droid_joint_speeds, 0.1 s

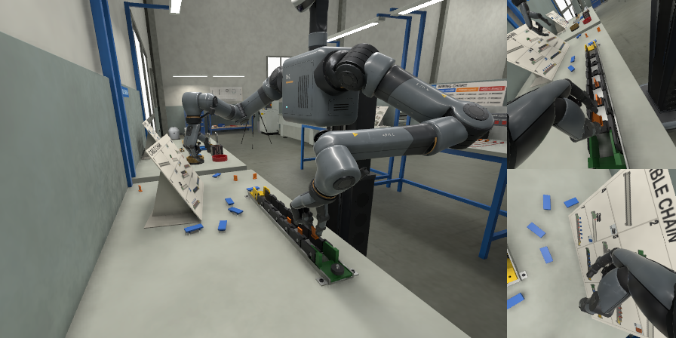R joints 29 54 -34 122 61 -101 24, 453 -205 189, -47 -30 -83, 71 43 -56, 25, tips 17 17 123, 26 75 125, 6 44 75, -13 41 66. L joints -41 48 13 132 83 -79 -63, 248 326 76, -16 -1 -99, -29 96 3, 7, tips 17 -30 124, 25 -63 126, 6 -44 68, -13 -41 61. Torso joints 789. Base. Camera 578 838 410, -30 -91 -27, -95 32 -3

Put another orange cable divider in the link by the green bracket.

[0.01, -0.01, -0.01, -0.02, 0.00, 0.00, -0.01, 0.74, 0.000, 0.000, 0.000, 0.000, 0.000, 0.000, 0.000, 0.000, 0.000, 0.000, 0.000, 0.000, -0.19, -0.26, 0.13, -0.04, 0.16, 0.20, -0.54, 1.00, 0.000, 0.000, 0.000, 0.000, 0.000, 0.000, 0.000, 0.000, 0.000, 0.000, 0.000, 0.000, 0.000, 0.000, 0.000, 0.00]
